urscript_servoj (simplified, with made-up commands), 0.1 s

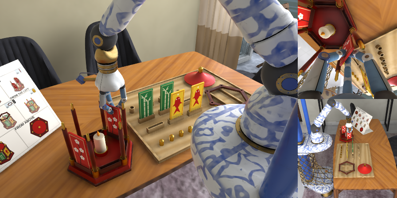R joints -32 37 5 103 -5 39 100, 442 269 897, 1 0 -100, 49 -87 0, 2, tips 0 -12 146, 6 5 145, -6 5 146. Torso joints 562. Base. Camera -162 483 1366, 71 -42 -57, -52 -86 -1
servoj([-0.5539, 0.6480, 0.0792, 1.8051, -0.0811, 0.6866, 1.7374])
rq_move(251)
set_thumb([0.000, -0.012, 0.146])
set_index([0.006, 0.005, 0.145])
set_middle([-0.006, 0.005, 0.146])
set_torso([0.562])
set_base([0.000, 0.000, 0.0000])

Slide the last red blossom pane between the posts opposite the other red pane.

servoj([-0.5537, 0.6460, 0.0795, 1.8047, -0.0807, 0.6884, 1.7371])
rq_move(249)
set_thumb([0.000, -0.013, 0.145])
set_index([0.006, 0.004, 0.144])
set_middle([-0.006, 0.004, 0.145])
